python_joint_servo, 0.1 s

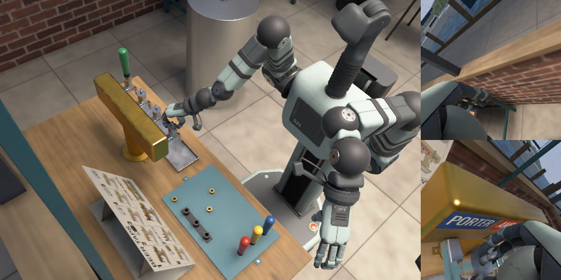R joints 156 -9 -4 128 22 -1 47, 461 -314 250, 5 -6 -100, 64 -77 8, 25, tips 10 20 104, 21 60 106, 4 56 104, -8 36 47. L joints 165 4 17 71 73 -47 -13, 497 301 543, 1 0 -100, -66 -75 -1, 81, tips 13 10 103, 18 -89 104, 3 -89 105, -11 -90 102. Torso joints 691. Base. Camera 862 337 1237, -39 -43 -81, -80 60 7
right.servo_j([2.720, -0.159, -0.068, 2.226, 0.388, -0.022, 0.818])
right.gripper.move(0.025)
right.move_thumb(0.010, 0.020, 0.104)
right.move_index(0.021, 0.060, 0.106)
right.move_middle(0.004, 0.056, 0.104)
right.move_ring(-0.008, 0.036, 0.047)
left.servo_j([2.888, 0.075, 0.291, 1.237, 1.280, -0.827, -0.227])
left.gripper.move(0.081)
left.move_thumb(0.013, 0.010, 0.103)
left.move_index(0.018, -0.089, 0.104)
left.move_middle(0.003, -0.089, 0.105)
left.move_ring(-0.011, -0.090, 0.102)
torso.move(0.691)
base.move(0.000, 0.000, 0.000)

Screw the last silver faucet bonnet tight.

right.servo_j([2.721, -0.160, -0.065, 2.224, 0.385, -0.020, 0.819])
right.gripper.move(0.026)
right.move_thumb(0.010, 0.019, 0.104)
right.move_index(0.021, 0.061, 0.105)
